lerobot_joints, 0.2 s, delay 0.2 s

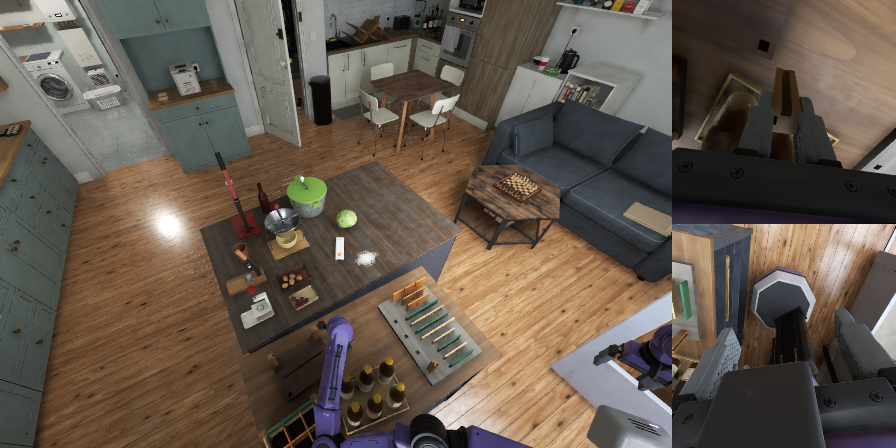R joints 156 53 56 108 -5 -126 112, 401 -240 413, 0 0 -100, -35 -94 0, 94. L joints 132 126 65 116 -51 -142 -70, 280 567 161, 0 -1 -100, 89 -46 1, 23. Torso joints 836. Base. Camera -82 421 1315, 64 25 -73, 33 -94 -3
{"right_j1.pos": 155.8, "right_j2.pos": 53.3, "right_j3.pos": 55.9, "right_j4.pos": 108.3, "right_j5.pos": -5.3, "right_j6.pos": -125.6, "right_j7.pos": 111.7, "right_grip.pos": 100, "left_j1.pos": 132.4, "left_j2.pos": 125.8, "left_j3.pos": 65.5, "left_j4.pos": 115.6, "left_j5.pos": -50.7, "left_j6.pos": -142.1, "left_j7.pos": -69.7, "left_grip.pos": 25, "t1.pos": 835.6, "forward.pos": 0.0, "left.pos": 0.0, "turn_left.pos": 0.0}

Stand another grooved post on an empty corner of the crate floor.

{"right_j1.pos": 155.7, "right_j2.pos": 53.3, "right_j3.pos": 55.9, "right_j4.pos": 108.2, "right_j5.pos": -5.4, "right_j6.pos": -125.6, "right_j7.pos": 111.6, "right_grip.pos": 100, "left_j1.pos": 133.7, "left_j2.pos": 128.9, "left_j3.pos": 65.2, "left_j4.pos": 110.7, "left_j5.pos": -57.4, "left_j6.pos": -139.9, "left_j7.pos": -88.5, "left_grip.pos": 0, "t1.pos": 835.9, "forward.pos": 0.1, "left.pos": 0.0, "turn_left.pos": 0.0}
